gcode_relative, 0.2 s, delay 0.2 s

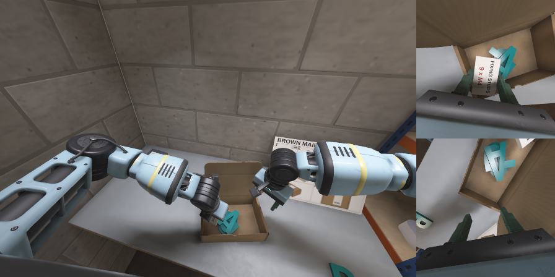R 409 -166 169, 9 0 -100, 66 75 6, 64. L 367 20 113, 24 -10 -96, -39 -92 0, 51. Base. Camera 96 10 660, 81 9 -58, 11 -99 0

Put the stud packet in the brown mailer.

T2 G91 G1 X3.0 Y-17.0 Z0.6 A-0.1 B-0.3 C-1.1 S45.0
